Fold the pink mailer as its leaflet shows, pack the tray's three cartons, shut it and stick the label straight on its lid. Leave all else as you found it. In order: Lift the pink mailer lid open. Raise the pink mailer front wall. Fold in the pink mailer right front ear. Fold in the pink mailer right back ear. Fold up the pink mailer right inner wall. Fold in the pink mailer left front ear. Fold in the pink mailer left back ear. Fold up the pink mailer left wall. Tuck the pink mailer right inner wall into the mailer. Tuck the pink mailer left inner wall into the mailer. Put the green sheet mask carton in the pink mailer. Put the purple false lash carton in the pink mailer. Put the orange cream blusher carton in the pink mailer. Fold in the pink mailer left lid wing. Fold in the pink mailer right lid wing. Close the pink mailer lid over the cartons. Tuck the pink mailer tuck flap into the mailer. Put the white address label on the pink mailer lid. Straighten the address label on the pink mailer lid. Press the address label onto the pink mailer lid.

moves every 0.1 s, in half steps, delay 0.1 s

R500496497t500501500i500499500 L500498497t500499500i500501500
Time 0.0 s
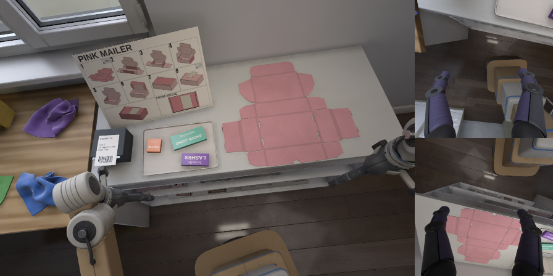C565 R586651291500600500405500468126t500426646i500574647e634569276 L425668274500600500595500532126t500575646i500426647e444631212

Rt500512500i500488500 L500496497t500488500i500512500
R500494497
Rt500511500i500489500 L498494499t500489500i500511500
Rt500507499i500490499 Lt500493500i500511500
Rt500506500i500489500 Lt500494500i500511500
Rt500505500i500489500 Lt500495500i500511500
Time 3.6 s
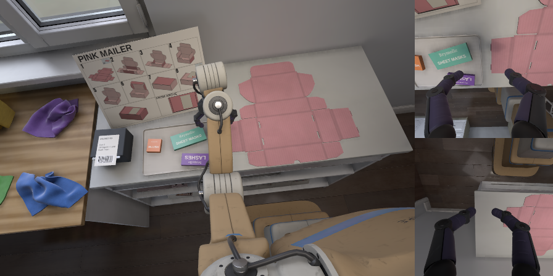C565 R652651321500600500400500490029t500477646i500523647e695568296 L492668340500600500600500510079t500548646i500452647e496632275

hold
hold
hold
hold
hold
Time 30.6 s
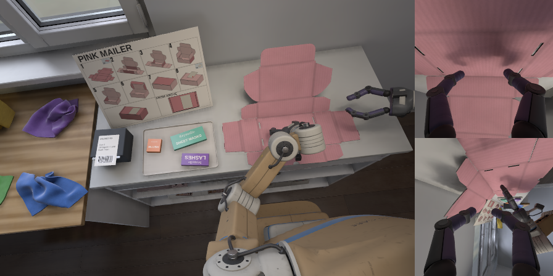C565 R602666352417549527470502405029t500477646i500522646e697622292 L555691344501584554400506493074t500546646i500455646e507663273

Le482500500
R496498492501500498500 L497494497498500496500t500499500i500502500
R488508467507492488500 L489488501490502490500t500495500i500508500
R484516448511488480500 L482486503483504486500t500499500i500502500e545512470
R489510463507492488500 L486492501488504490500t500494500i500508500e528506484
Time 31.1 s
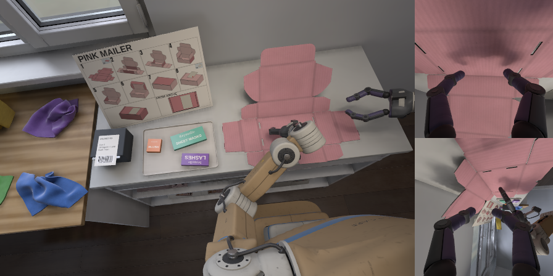C565 R601667349418552526473505404030t500476646i500523646e697621291 L555690344505586551401510493072t500545646i500456646e507665271

Lt500501500i500498500e502498501
hold
Lt500502500e490494515
hold
L497498497e495490519
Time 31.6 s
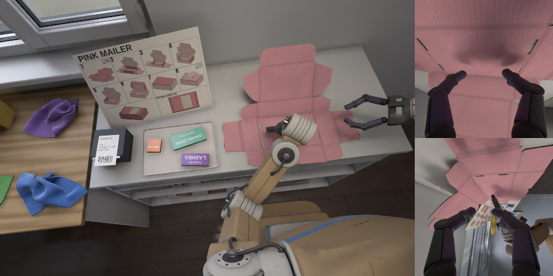C565 R600669345420555525476509403030t500476646i500523646e697621291 L553689344510588546401514495069t500543646i500458646e509665269

Le498486522
Le502486520
R492500491501498496500 L496496499497500497500t500499500i500502500
R471510469505492488500 L487490503486502491500t500495500i500508500e526494506
R456516453508488484500 L481488505480504486500t500499500i500502500e536492506
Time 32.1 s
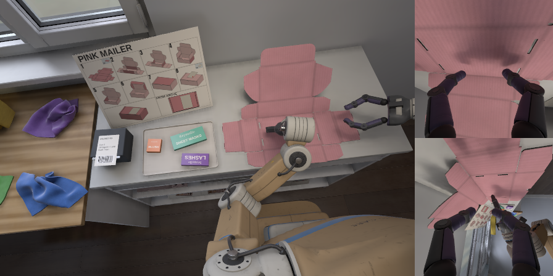C565 R600669344421556524477509403030t500476646i500523646e697621291 L553689345511588545401515495069t500543646i500457646e508663273

R467510465507492488500 L486490501488504490500t500494500i500509500e524490512
Lt500501500i500498500e506488518
L498496499500500500500e501486521
L498498499t500502500e501484521
R490500490503498497500 L496498499497500497500t500498500i500501500e505484519
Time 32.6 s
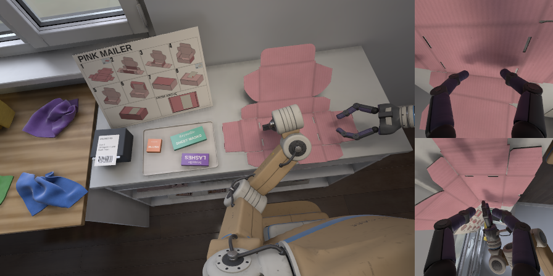C565 R594672338424561522483515403030t500476646i500523646e694622294 L551688345518591537402521496061t500540646i500462646e512661276

R465510466507492488500 L487496503486504491500i500502500e515488513
R451518452508488484500 L482496503480506486500e521486512
R467510468506492487500 L487498500488504490500e512484517
R489500488 Le499484520
L500496497e496484520
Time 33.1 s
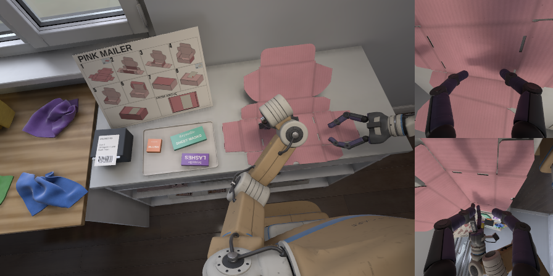C565 R587675331429567521491521403030t500476646i500523646e689624299 L549688346526593527404528497059t500538646i500462646e513657281

R489502488503498497500 L494498501496500499500t500499500i500502500e503484518
R462512464506492489500 L486504501485504490500t500494499i500509499
R440522443509486479500 L483508502481506485500t500495500i500505500
R431526438512484476500 L488508498488504490500t500498500i500503500
R429526444512486479500 L493504496t500494499i500508499
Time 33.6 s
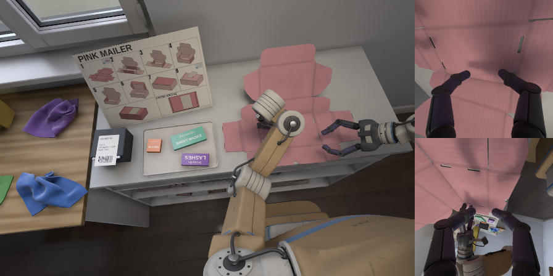C565 R580678325433572520498525403030t500476646i500523646e681626304 L547689346532593519406534496050t500534645i500468646e515654284

R429528454507490485500 L493502496t500499500i500501500
R427528469505494491500 L493504496t500495499i500508499
R426530480 L493504496t500500501i500499501
R438532488e437522505 L493504496t500496500i500506499
R457532493 L493504496t500499501i500501501e501496506
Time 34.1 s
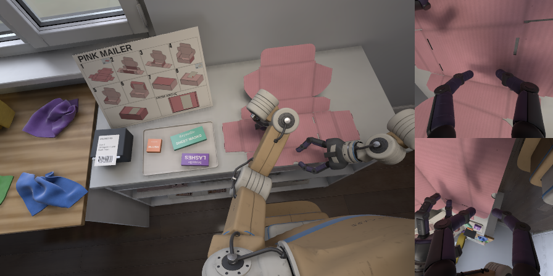C565 R561687315440578519510531405030t500476646i500523646e656632313 L545691346534593517406535496040t500530645i500473646e515654283

R477526497 L494502498t500496500i500504500e502492507
L496500499t500496500i500502501e505494504
L497502497t500495500
Lt500497499i500504499
Lt500493498i500512496
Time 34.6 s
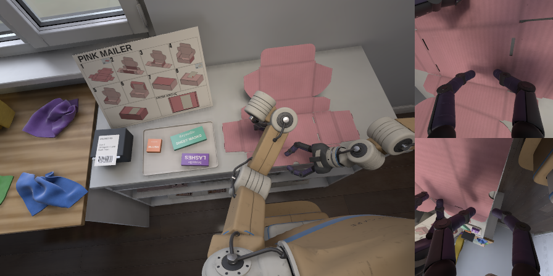C565 R554693314440578519510531405030t500476646i500523646e651635312 L544693346534593517406535496031t500524646i500476647e515654283

Lt500490497i500518494
Lt500492498i500513496
Lt500504502i500492503
hold
R499500502 Li500487504
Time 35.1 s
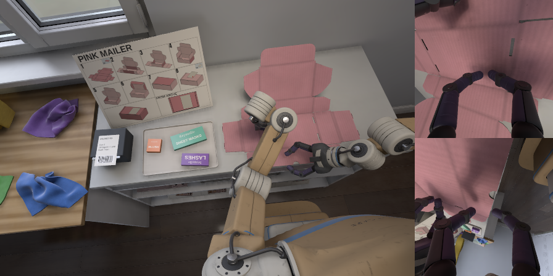C565 R554692314440578519510531405030t500476646i500523646e651635312 L544693346534593517406535496010t500516644i500490642e515654283

L500494497
hold
hold
hold
L498500496
L498502496
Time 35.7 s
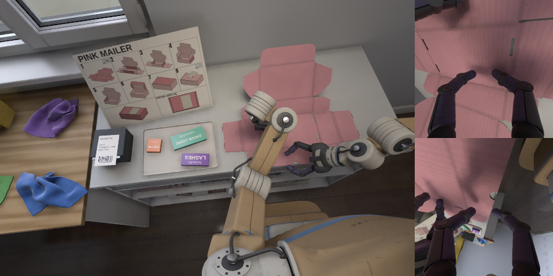C565 R554693314440578519510531405030t500476646i500523646e651635312 L544692346533593517406535496029t500523646i500478646e515654284

hold
hold
R497502495
R494508492 L501502496t500502501
R500498497 L501504496
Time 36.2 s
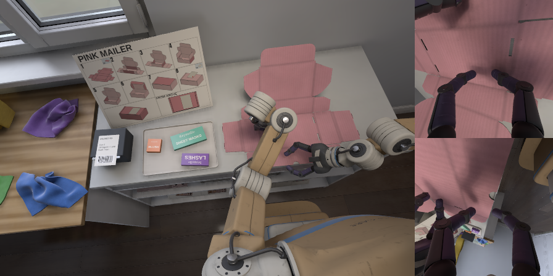C565 R554693314440578519509531405030t500476646i500523646e650635312 L544693346533593517406534496028t500522646i500478646e515654283

hold
Lt500503501
Lt500504501
hold
Lt500505502
L501486496
L500460497e486504499
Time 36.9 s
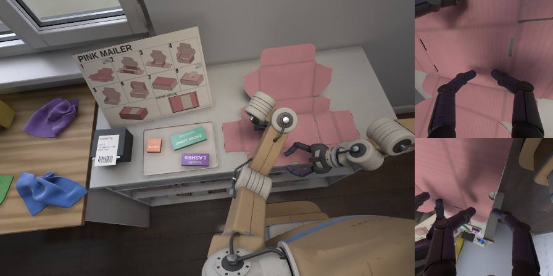C565 R554693314440578519509531405030t500476646i500523646e650636312 L544693346533593517406534496028t500522645i500478646e516654283

L498454499t500502501e489508494
L498474496t500498499e499504494
hold
hold
hold
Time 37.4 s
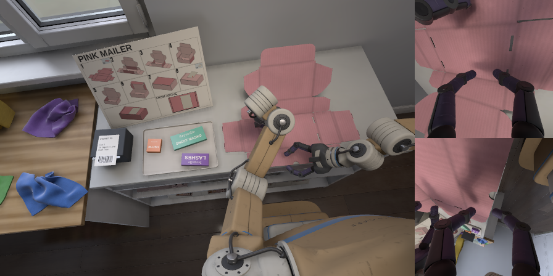C565 R554693314440578520509531405030t500476646i500523646e650635312 L544687346533593517406534496030t500525646i500478646e513655283

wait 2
L498496499
L494496501501498506500
L489494504500498510500e499496504
L485490509501498514500e499496504
L484486513502498520500e498494506
